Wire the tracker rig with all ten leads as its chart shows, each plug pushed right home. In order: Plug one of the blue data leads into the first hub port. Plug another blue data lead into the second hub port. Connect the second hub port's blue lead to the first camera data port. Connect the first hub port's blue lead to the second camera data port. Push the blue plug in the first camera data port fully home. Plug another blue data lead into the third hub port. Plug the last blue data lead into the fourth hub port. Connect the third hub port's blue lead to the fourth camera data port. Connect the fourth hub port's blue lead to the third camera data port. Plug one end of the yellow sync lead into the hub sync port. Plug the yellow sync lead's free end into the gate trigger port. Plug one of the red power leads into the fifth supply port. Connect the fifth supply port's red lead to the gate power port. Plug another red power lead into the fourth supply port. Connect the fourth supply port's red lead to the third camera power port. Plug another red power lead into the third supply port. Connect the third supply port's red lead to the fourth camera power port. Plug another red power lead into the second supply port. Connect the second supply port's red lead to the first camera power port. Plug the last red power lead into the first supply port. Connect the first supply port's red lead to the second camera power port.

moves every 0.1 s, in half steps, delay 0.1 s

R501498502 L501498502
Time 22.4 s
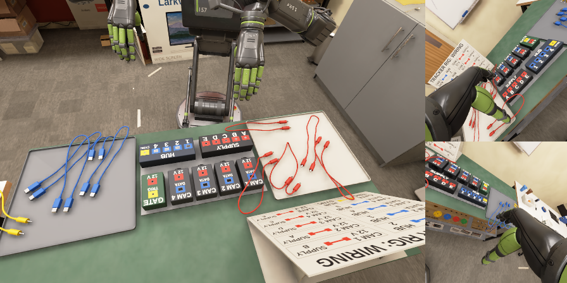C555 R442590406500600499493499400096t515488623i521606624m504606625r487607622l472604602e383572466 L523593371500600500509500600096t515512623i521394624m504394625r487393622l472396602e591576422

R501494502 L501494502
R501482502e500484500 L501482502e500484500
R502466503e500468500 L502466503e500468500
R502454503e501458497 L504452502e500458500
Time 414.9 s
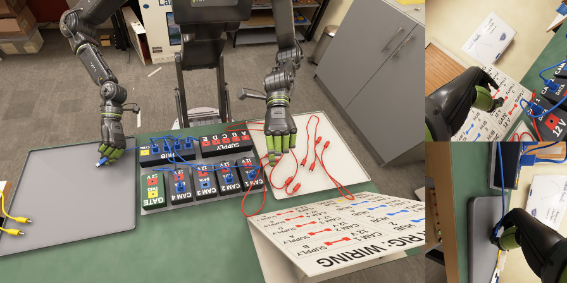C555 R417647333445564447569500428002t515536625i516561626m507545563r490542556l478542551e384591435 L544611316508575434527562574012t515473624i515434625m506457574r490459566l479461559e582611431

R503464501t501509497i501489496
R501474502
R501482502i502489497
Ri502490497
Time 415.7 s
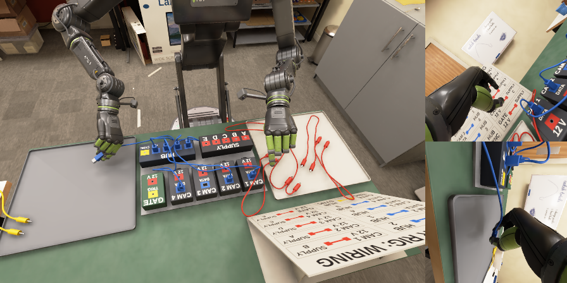C555 R417641333445564447569500428003t514535625i516561626m507545563r490543556l478542551e382587434 L544611316508575434527562574012t515473624i515434625m506457574r490459566l479461559e582611431

R517460489508502490500 L512494500493506493500
R530434479513504483500t502511497i501489497 L521490499489512486500
R538416474519506477500i501490497 L525486499483518480500
R541404472522506475500i501489497 L528486497480520479500
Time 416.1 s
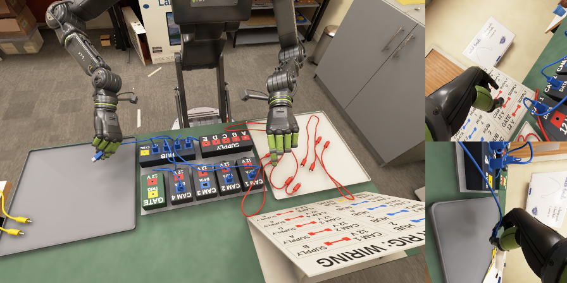C555 R420633331449571452568499426003t515535625i516561626m507545563r490543556l478542551e381583428 L546610316509571430534563569012t515473624i515434625m506457574r490459566l479461559e586610432

R543404474523506472500 L526488496481520481500
R543410474522506470500i501490497 L520490497484516486500
R543420474522504470500 L514492500489510490500
R543444478522504470500 L508496502495506496500
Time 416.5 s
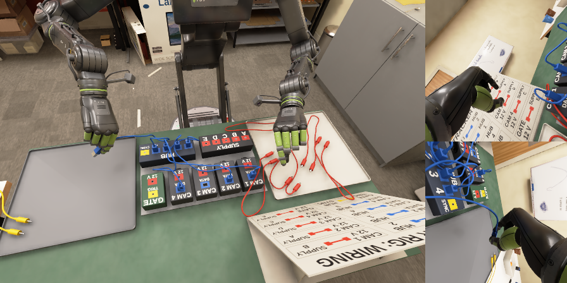C555 R430614325463587467564499423003t515535625i515561626m507545562r490543556l478542551e383578416 L552607314509559420552566554012t515473624i515434625m506457574r490459566l479461559e596605433

R542470484522506470500t502510497
R541486486519506470500 L501496502500500500500
R541492486519508470500
R539496487519508470500
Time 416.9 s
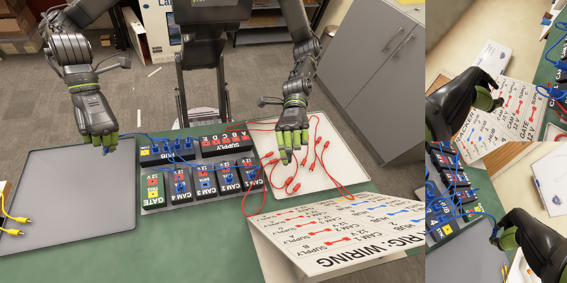C555 R440607321483597484561497421003t515535625i515561626m507545562r490543556l478542551e389581406 L553607314508558419555565552012t515473624i515434625m506457574r490459566l479461559e597604433

R539498487519506470500
R539498487518506468500
R539496487518508468500
R539498490515512472500
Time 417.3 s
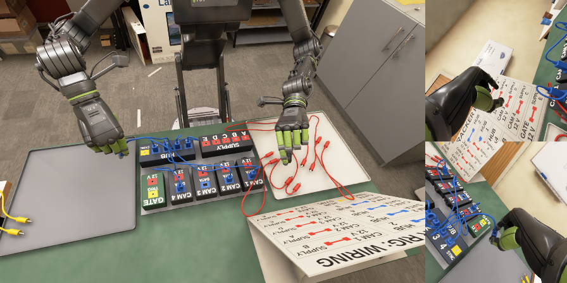C555 R449607319506600499556496417003t515535625i515561626m507545562r490543556l478542551e396584400 L552607314508558419555565552012t515473624i515434625m506457574r490459566l479461559e597604433

R538498493511518477500
R536498494507524481500
R536498497506530487500
R538498497504534491500
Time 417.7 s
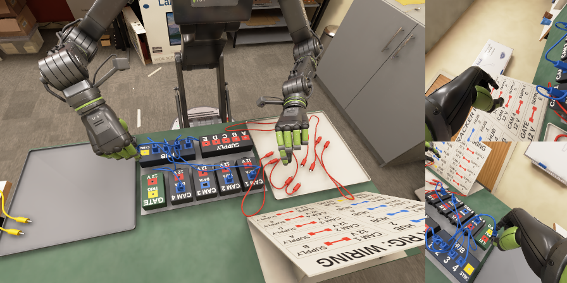C555 R459607316526596506541495409003t515535625i515561626m507545562r490543556l478542551e402589398 L552607314508558419555565552012t515473624i515434625m506457574r490459566l479461559e597604433

R537498498502536492500
R537498498502536492500
R536500497502536492500
R537500498499536491500
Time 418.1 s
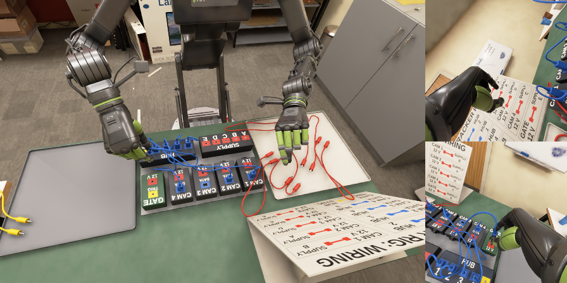C555 R466607315533594501518495402003t515535625i515561626m507545562r490543556l478542551e406592397 L552607314508558419555565552012t515473624i515434625m506457574r490459566l479461559e597604433

R537498498499536491500
R537498498499536491500
R538498497497536492500
R537500498497536492500
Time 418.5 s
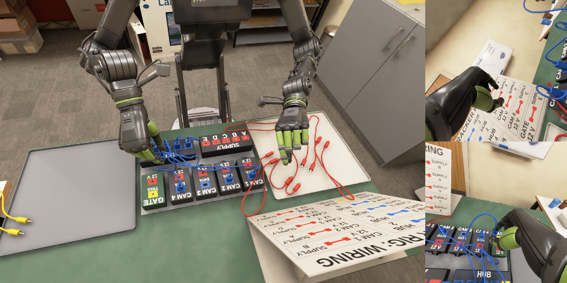C555 R475607314539591490487495401003t515535625i515561626m507545562r490543556l478542551e416598396 L552607314508558419555565552012t515473624i515434625m506457574r490459566l479461559e597604433

R538500500497536492500
R538498500497536492500
R537498498497536492500
R537500498496536493500t501511497i502489497
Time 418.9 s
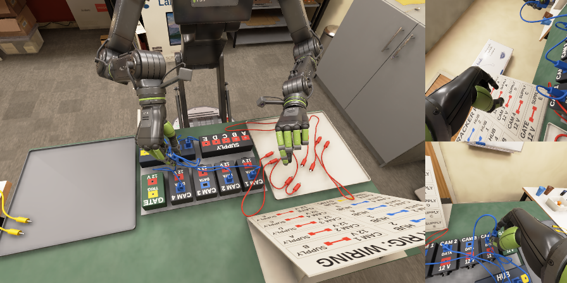C555 R482607313541589479463495407003t515535625i515561626m507545562r490543556l478542551e424602396 L553607314508558419555565552012t515473624i515434625m506457574r490459566l479461559e597604433

R539500499496536493500i501490497
R539498499494536494500
R537498498494536494500t501510497
R535502500494536494500e552496489
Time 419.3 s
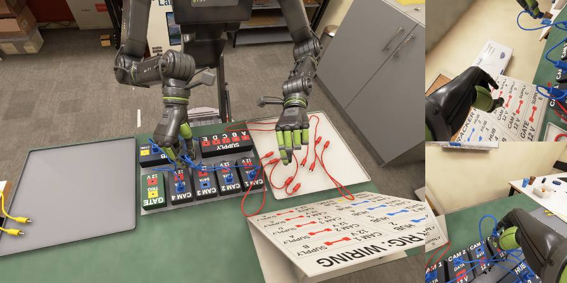C555 R491607312538586465439495421003t515535625i515561626m507545562r490543556l478542551e438605394 L553607314508558419555565552012t515473624i515434625m506457574r490459566l479461559e597604433

R533510501494536494500e540488485
R525524499492536495500e540494492
R519538500492536495500e545506505
R517548501492536495500e550510512
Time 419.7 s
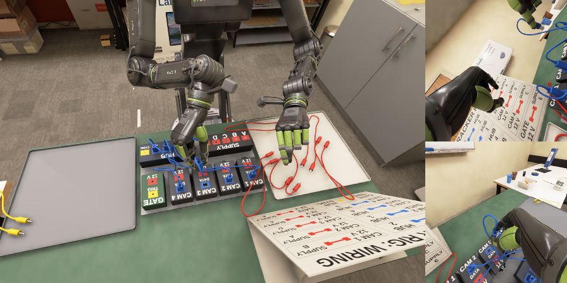C555 R497610311530582451419494441003t515535625i515561626m507545562r490543556l478542551e448604393 L553607314508558419555566552012t515473624i515434625m506457574r490459566l479461559e597604433

R514554503492536495500e551508513
R511554503491536496500
R510552501492534498500
R510540501494526499500
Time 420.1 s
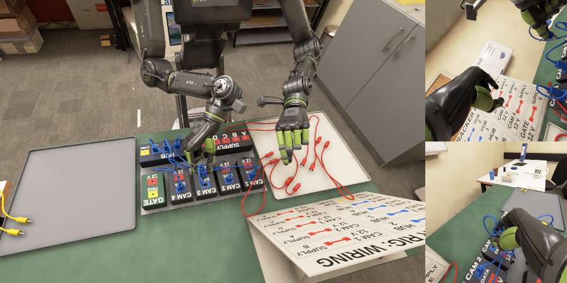C555 R501622310516577438405495469003t515535625i515561626m507545562r490543556l478542551e462606396 L553607314508558419555566552012t515473624i515434625m506457574r490459566l479461559e597604433

R506524501496516498500e520490495
R501510502497508499500
Ri502489497 L497498502
hold
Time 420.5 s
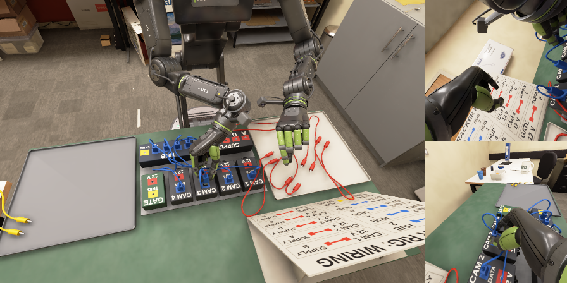C555 R502627310509575435402495480003t515535625i515561626m507545562r490543556l478542551e465605396 L553607314508558419555566552012t515473624i515434625m506457574r490459566l479461559e597604433

hold
hold
hold
R496498500
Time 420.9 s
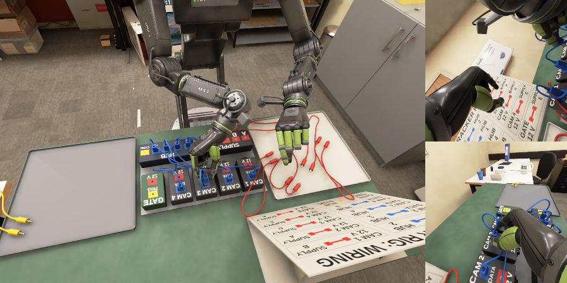C555 R502627310509575435402494480003t515535625i516561626m507545562r490543556l478542551e465605396 L553607314508558419555566552012t515473624i515434625m506457574r490459566l479461559e597604433

hold
hold
hold
L499494506501500506500
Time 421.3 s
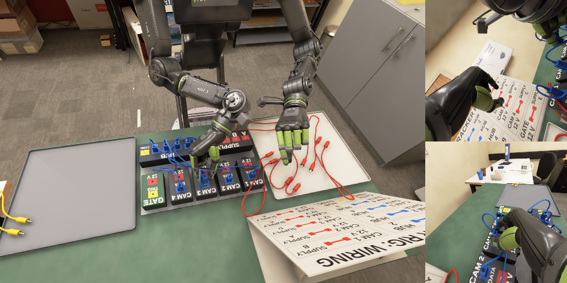C555 R502627310509575435402495479003t515535625i516561626m507545562r490543556l478542551e465605396 L553607314508558419555566552012t515473624i515434625m506457574r490459566l479461559e597604433

L498490513505498511500
L501484521508498521500
L502480527511498529500
L502480529510496531500
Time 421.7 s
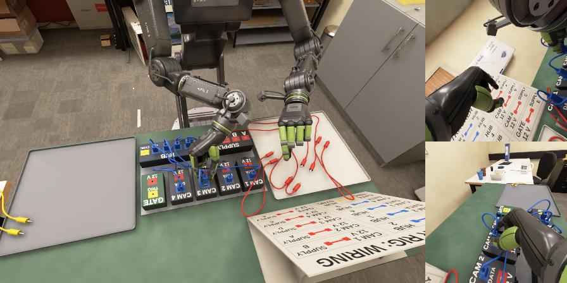C555 R502627310509575435402495479003t515535625i516561626m507545562r490543556l478542551e465605396 L553604318500563422544570556012t515473624i515434625m506457574r490459566l479461559e599604435

L500478531510492531500
L498476534511486529500e483522522
L496474535508480524500e467532523
L497474537504474518500
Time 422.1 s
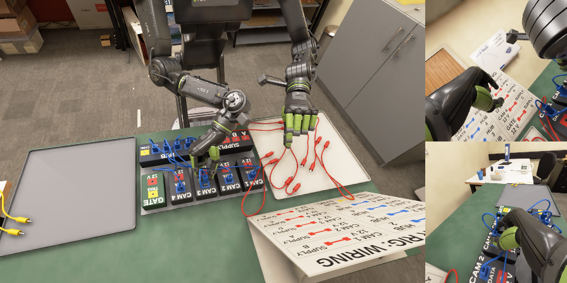C555 R502627310509575435402494479003t515535625i516561626m507545562r490543556l478542551e465605396 L553600325493567426522573564012t515473624i515434625m506457574r490459566l479461559e595609441

L496474540503472517500
L498478534503478512500
L499486524500484507500
R498498501 L498492513499492503500
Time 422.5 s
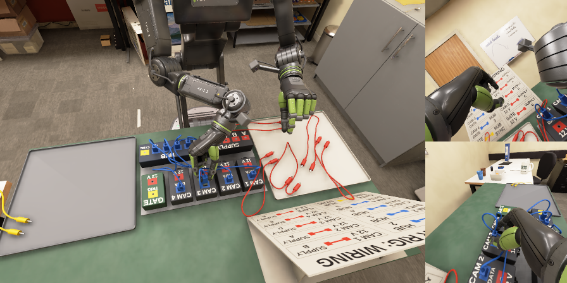C555 R501627310509575435402495479003t515535625i516561626m507545562r490543556l478542551e465605396 L553596332498568427505573568012t515473624i515434625m506457574r490459566l479461559e586615445

hold
hold
hold
R500498500511500503500e504484483
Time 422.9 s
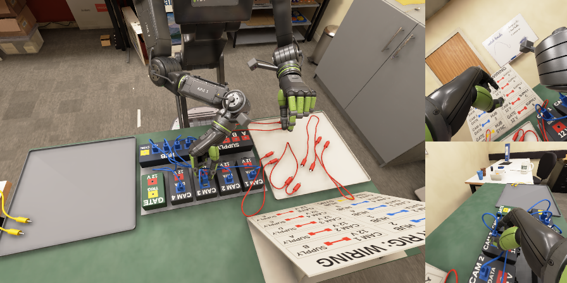C555 R501627310509575435402495479003t515535625i516561626m507545562r490543556l478542551e465605396 L553595333499568427503573568012t515473624i515434625m506457574r490459566l479461559e584617446

R501500497522500505500e508468467
R500500496528500506500t501511497i502488496e510462463
R498500497526500508500e512462467
R499498498517500504500
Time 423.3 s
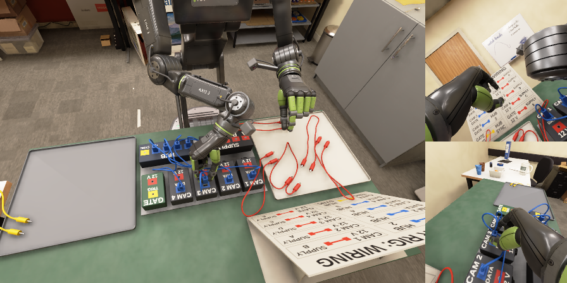C555 R502628309506585448403494479003t515535625i516561626m507545562r490543556l478542551e466600390 L553595333499568427503573568012t515473624i515434625m506457574r490459566l479461559e584617446

Rt501511497i501489497
hold
R499496503500500500500
hold
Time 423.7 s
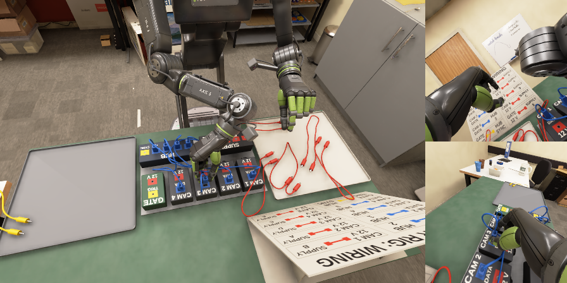C555 R502628309505588452403493478003t515534625i516561626m507545562r490543556l478542551e467597388 L553595333499568427503573568012t515473624i515434625m506457574r490459566l479461559e584616446

hold
R498504501500506496500e500496496
R498512501500510488500e497492492
R497508502501508490500e496494493
R498500501500504496500
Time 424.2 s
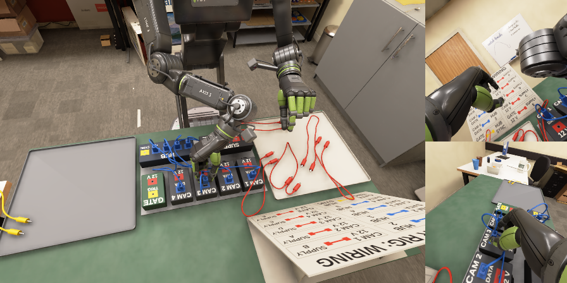C555 R502630309506588452402497482003t515534625i516561626m507545562r490543556l478542551e467596387 L553595333499568427503573568012t515473624i515434625m506457574r490459566l479461559e584617446

hold
hold
hold
R498500501501500497500
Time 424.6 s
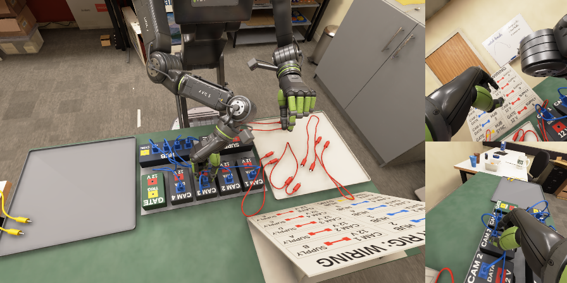C555 R502630309507587452401499484003t515534625i516561626m507545562r490543556l478542551e466596387 L553595333499568427503573568012t515473624i515434625m506457574r490459566l479461559e584617446

R498502501
R497504502
R499506503
R499506503t501512496i502487496
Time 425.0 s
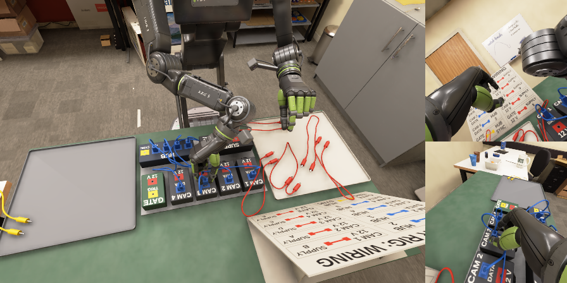C555 R502631309508587452401500484003t515535625i516561626m507545562r490543556l478542551e466596387 L553595333499568427503573568012t515473624i515434625m506457574r490459566l479461559e584617446

Rt501514496i502486495
Rt501515495i503484494
Rt501517494i503482493
Rt501519494i503480493
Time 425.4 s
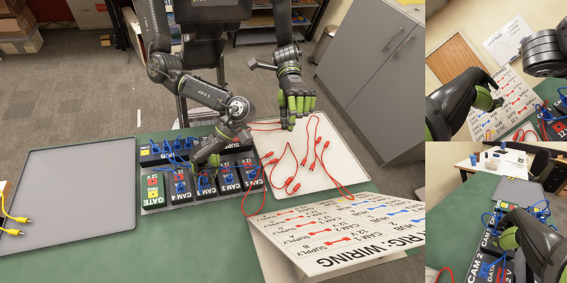C555 R502631309508587452401500484003t516535625i516561626m507545562r490543556l478542551e466596387 L553595333499568427503573568012t515473624i515434625m506457574r490459566l479461559e584617445

Rt502521493i503478492
hold
R498502504t501520492
R497498502
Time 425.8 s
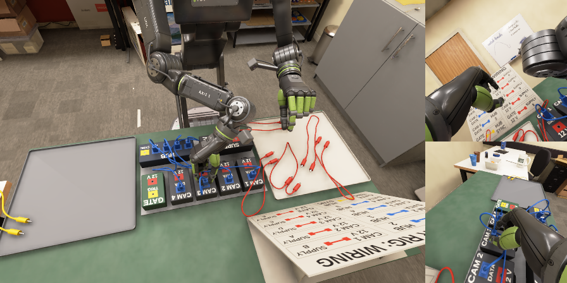C555 R502631309508587452401500484002t516536625i519561627m507545562r490543556l478542551e466596387 L553595333499568427503573568012t515473624i515434625m506457574r490459566l479461559e584617445

R496496500
Rt502519493i500479492
R497496502t503514496i499484495
R496500505t502510497i498488496
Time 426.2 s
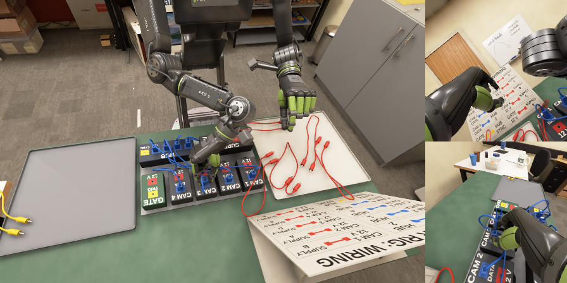C555 R502631309508587452401500484002t513536624i519561627m507545562r490543556l478542551e466596387 L553595333499568427503573568012t515473624i515434625m506457574r490459566l479461559e584617445

R498504504
hold
R499502503t502512497
R499502503501500502500t502514496i502486495
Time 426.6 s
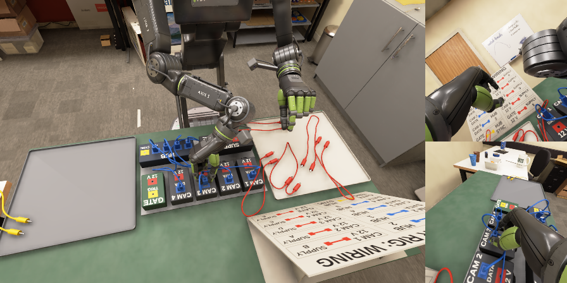C555 R502631309508587452401500484003t514535625i515560626m507545562r490543556l478542551e466596387 L553595333499568427503573568012t515473624i515434625m506457574r490459566l479461559e584617446

Rt502516495i503484494
Rt502518494i503482494
Rt502520493i503481493
Rt503523491i504478491
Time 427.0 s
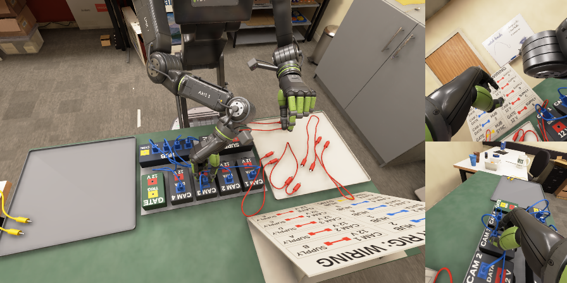C555 R502632309507588452401499484003t515535625i516560626m507545562r490543556l478542551e466596387 L553595333499568427503573568012t515473624i515434625m506457574r490459566l479461559e584617446

R498502501t505534484i507467483m500500501r500500501
R498504501t506542477i506459475
R497504502499500503500r499500500
R498510504500500504500t506542477e500494496
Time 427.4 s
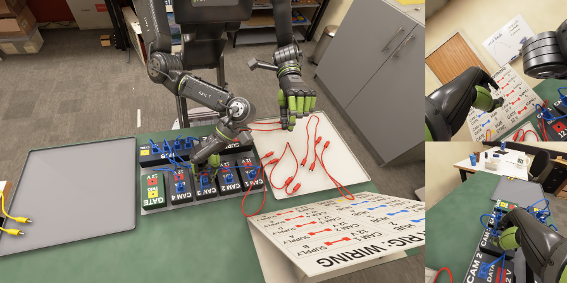C555 R502632309507587452401499484002t515536625i517559626m507545563r490543557l478542551e467596387 L553595333499568427503573568012t515473624i515434625m506457574r490459566l479461559e584617446

R498514504503500505500i508459475m500500499e500492493
R498514504503500505500e501492494
R497518507503500505500e502494496
R496522505503500505500e503494498
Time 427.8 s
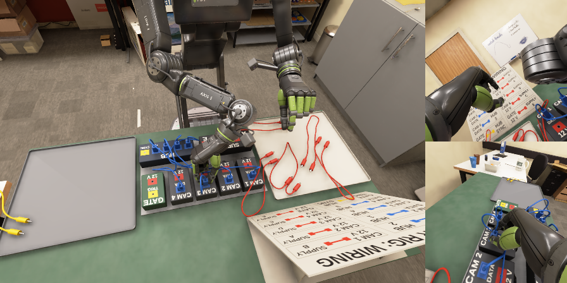C555 R502633309504588452401495484002t515536625i516560626m507545563r489543556l478542551e467595386 L553595333499568427503573568012t515473624i515434625m506457574r490459566l479461559e584617445

R494526506503500505500e506496499
R495528508504500507500e506496499
R495526508504500507500e508496497
R494530509e506500499
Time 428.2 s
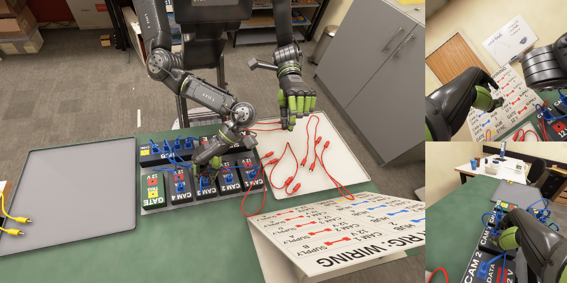C555 R502635309500588452402491483001t517537624i516560626m507545562r489543556l478542551e467593385 L553595333499568427503573568012t515473624i515434625m506457574r490459566l479461559e584617445

R493530507505502504500e507498500
R491530505e507498500
Re503500501
R491526505506500501500
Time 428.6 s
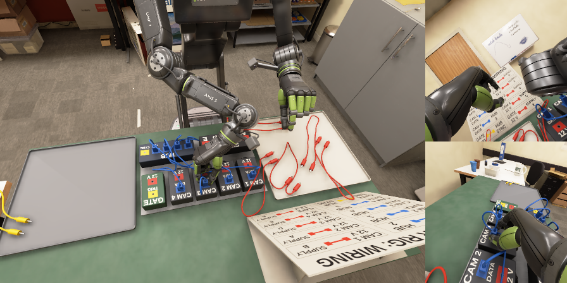C555 R502636310498587451402489483000t519538624i516562626m507545562r489543556l478542551e468591384 L553595333499568426503574568012t515473624i515434625m506457574r490459566l479461559e584617445

hold
hold
R495508503503502501500
R497494502500500500500
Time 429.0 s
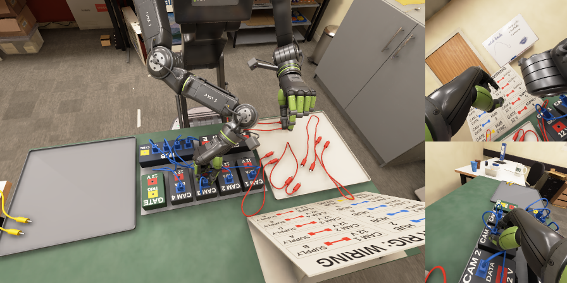C555 R502636310498588452402488483000t519538624i516562626m507545562r489543556l478542551e468591384 L553595333499568426503574568012t515473624i515434625m506457574r490459566l479461559e584617445

R499494503
R498494504
Rt502536481i508460478r500501499
Rt501533484i507463482
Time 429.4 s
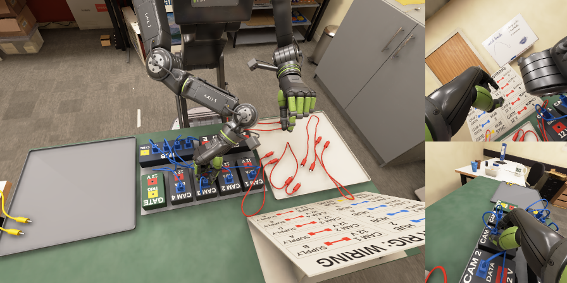C555 R502635310498588452402489483000t518538624i515562626m507545562r489543556l478542551e468591384 L553595333499568427503573568012t515473624i515434625m506457574r490459566l479461559e584617445

R498496504t502534482i508462480
R498500504t500525489i505471487m500500502r500499502l500499501
R498502504t498506497i502489496m500499504r500499504l501497503
R498500508t497492500i500503499m500498509r501496507l501498507
R497496514t496490500i499505499m500499506r500498508
